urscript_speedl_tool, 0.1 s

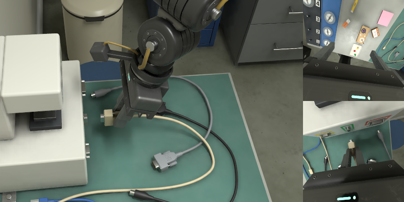R -9 667 473, -34 94 -5, -14 0 99, 15. L 91 452 -37, 0 100 0, -25 0 97, 110. Camera 731, 6 79 61, 100 -7 0

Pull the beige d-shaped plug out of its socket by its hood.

speedl(in_tool([-0.014, 0.028, 0.045, -0.03, -0.01, 0.09]), a=5) # right
rq_move(255) # right
speedl(in_tool([0.000, 0.000, 0.000, 0.00, 0.00, 0.00]), a=5) # left
rq_move(0) # left
